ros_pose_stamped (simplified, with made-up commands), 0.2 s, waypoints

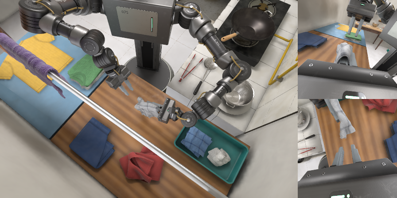R 500 38 948, 23 47 -85, 90 -44 0, 24. L 542 149 929, -20 -97 -15, -98 21 0, 2. Base. Camera 841 224 1751, -37 -9 -93, -22 98 -1
right_pose: {position: {x: 0.5000, y: 0.0384, z: 0.9477}, orientation: {x: -0.816, y: -0.509, z: -0.234, w: 0.144}}
right_gripper: {position: 0.0237}
left_pose: {position: {x: 0.5422, y: 0.1487, z: 0.9294}, orientation: {x: 0.476, y: -0.588, z: 0.412, w: 0.507}}
left_gripper: {position: 0.0020}
base: {forward: 0.0000, left: 0.0000, turn_left: 0.000}

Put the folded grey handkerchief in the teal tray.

right_pose: {position: {x: 0.4996, y: 0.0385, z: 0.9475}, orientation: {x: -0.816, y: -0.509, z: -0.231, w: 0.148}}
left_pose: {position: {x: 0.5479, y: 0.1655, z: 0.9323}, orientation: {x: 0.516, y: -0.556, z: 0.442, w: 0.479}}
left_gripper: {position: 0.0000}
base: {forward: -0.0002, left: 0.0000, turn_left: 0.000}
